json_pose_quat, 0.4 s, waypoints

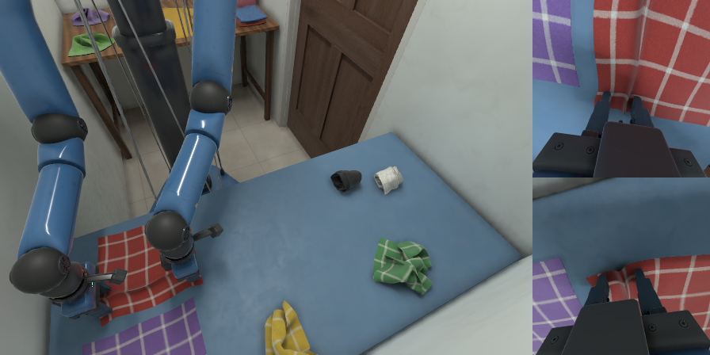R 527 -240 763, 0 0 -100, -100 -4 0, 42. L 522 -30 763, 0 0 -100, -100 -5 0, 34. Base. Camera 786 62 1444, -57 22 -79, 33 94 2
{"right": {"position": [0.527, -0.240, 0.763], "rotation": [0.001, -0.722, 0.691, 0.001], "gripper": 0.042}, "left": {"position": [0.522, -0.030, 0.763], "rotation": [0.001, -0.723, 0.691, 0.000], "gripper": 0.034}, "base": [0.000, 0.000, 0.000]}

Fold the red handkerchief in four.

{"right": {"position": [0.527, -0.240, 0.761], "rotation": [0.000, -0.721, 0.693, 0.000], "gripper": 0.032}, "left": {"position": [0.521, -0.030, 0.760], "rotation": [0.001, -0.723, 0.691, 0.001], "gripper": 0.033}}
